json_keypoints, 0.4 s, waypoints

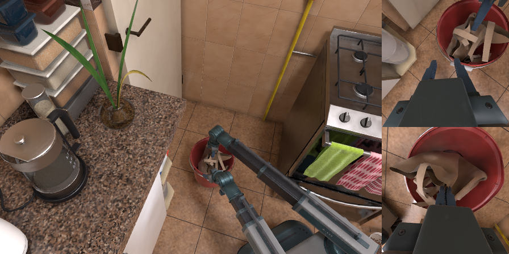R 787 60 319, -1 0 -100, 89 -45 0, 2. L 671 161 362, 57 -1 -82, -2 -100 0, 40. Camera 143 570 1717, 52 -28 -81, -46 -89 2
{"right": {"points": [787.2, 60.8, 438.8, 776.7, 65.2, 318.9, 796.3, 55.3, 318.8]}, "left": {"points": [601.9, 161.8, 460.4, 670.0, 130.6, 362.0, 671.4, 190.7, 362.2]}}

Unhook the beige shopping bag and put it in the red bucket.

{"right": {"points": [835.5, 31.8, 438.7, 825.9, 35.8, 318.8, 843.8, 26.8, 318.7]}, "left": {"points": [602.0, 161.8, 460.5, 670.0, 130.5, 362.0, 671.4, 190.7, 362.3]}}
